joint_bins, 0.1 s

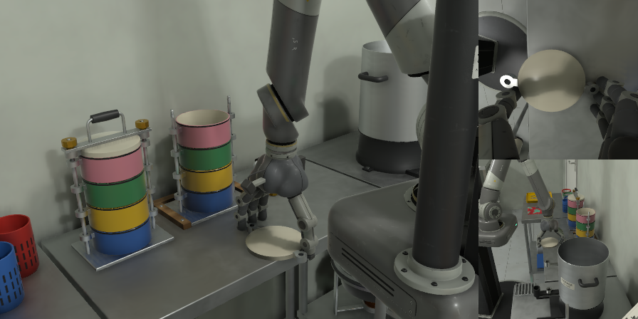R joints -55 23 -35 142 34 23 -38, 381 129 16, 6 2 -100, 95 30 6, 137, tips 0 -81 176, 30 79 178, 0 79 178, -30 79 178. Torso joints 673. Camera -450 570 559, 85 -37 -38, -41 -91 -4

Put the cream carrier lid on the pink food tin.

128 128 128 128 128 128 128 224 128 129 128 128 126 128 128 126 128 128 126 128 128
